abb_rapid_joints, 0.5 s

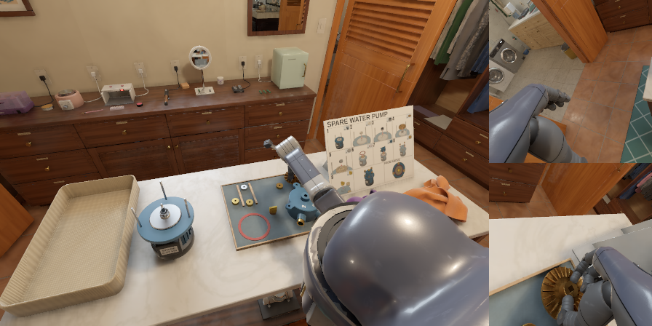R joints 70 52 -58 56 9 -73 64, 434 -651 36, 0 -1 -100, 10 -100 1, 10, tips 17 29 107, 18 63 108, 7 44 68, -10 40 60, -21 40 55. L joints 95 86 -59 112 76 -90 33, 380 442 317, 0 0 -100, -94 -35 -1, 96, tips 15 12 123, 21 -106 124, 4 -106 125, -13 -107 122, -28 -104 102. Torso joints 644. Base. Head -43 40. Camera 79 -42 661, 57 -53 -63, -68 -73 0
T_ROB_R: MoveAbsJ [70.2,52.0,-57.6,56.3,9.1,-72.7,63.6], vmax, fine, tool0;
T_ROB_R: g_MoveTo 9.8;
T_ROB_R: Set_thumb [17.3,28.7,106.7];
T_ROB_R: Set_index [17.6,63.3,108.4];
T_ROB_R: Set_middle [6.6,43.7,67.9];
T_ROB_R: Set_ring [-9.6,39.9,60.4];
T_ROB_R: Set_little [-20.5,39.6,54.8];
T_ROB_L: MoveAbsJ [94.7,86.3,-59.3,112.5,75.9,-89.9,33.0], vmax, fine, tool0;
T_ROB_L: g_MoveTo 96.0;
T_ROB_L: Set_thumb [15.0,12.0,123.1];
T_ROB_L: Set_index [21.1,-105.7,124.2];
T_ROB_L: Set_middle [4.0,-106.2,125.3];
T_ROB_L: Set_ring [-12.5,-106.9,121.5];
T_ROB_L: Set_little [-28.1,-104.4,102.2];
Set_torso [643.7];
Set_base [0.0,0.0,0.0];
Set_head [-42.7,40.1];

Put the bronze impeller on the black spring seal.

T_ROB_R: MoveAbsJ [70.7,53.5,-56.2,59.6,10.0,-76.8,61.9], vmax, fine, tool0;
T_ROB_R: g_MoveTo 0.0;
T_ROB_R: Set_thumb [17.3,34.0,103.5];
T_ROB_R: Set_index [19.0,54.9,104.6];
T_ROB_R: Set_middle [6.6,43.7,63.5];
T_ROB_R: Set_ring [-9.6,41.0,57.4];
T_ROB_R: Set_little [-20.8,40.2,51.8];
Set_base [-0.2,-0.1,0.0];
